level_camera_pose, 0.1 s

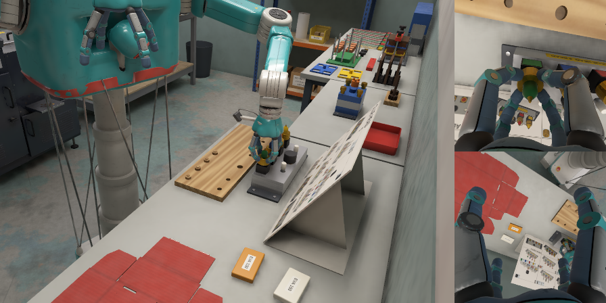R -181 193 676, 0 100 0, 68 0 73, 126, tips 0 -73 123, 72 0 123, 0 72 123, -72 0 123. L 137 534 908, 0 100 -1, -46 0 89, 27, tips 0 20 122, 20 0 123, 0 -20 123, -20 0 123. Base. Camera 1434, 3 50 87, 100 -6 0
R455548419500600500568500573126t500500500i500500500m500500500r500500500 L534633477500600499454500589027t500500500i500500500m500500500r500500500 B500500500

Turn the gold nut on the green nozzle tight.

L534633477500600500454500589029t500502500i502500500m500499500r499500500
